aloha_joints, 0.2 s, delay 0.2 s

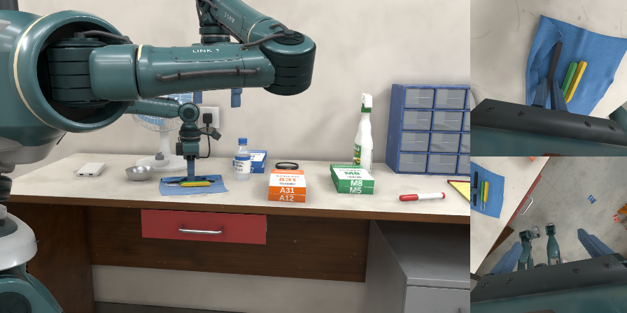R joints 92 43 -63 114 -76 115 -105, 380 -172 395, 0 0 -100, 0 -100 0, 110. L joints 74 22 -86 67 78 -82 8, 555 127 121, -1 -1 -100, -61 -79 1, 9. Torso joints 375. Base. Camera -247 -827 469, 71 67 -22, 69 -72 1
[1.290, 0.378, -1.505, 1.162, 1.354, -1.432, 0.136, 0.09, 1.606, 0.750, -1.106, 1.992, -1.333, 2.002, -1.841, 1.00, 0.375, 0.000, 0.000, 0.000]

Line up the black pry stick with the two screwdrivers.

[1.298, 0.375, -1.501, 1.187, 1.355, -1.448, 0.162, 0.08, 1.605, 0.750, -1.106, 1.992, -1.333, 2.002, -1.841, 1.00, 0.375, 0.000, 0.000, 0.000]
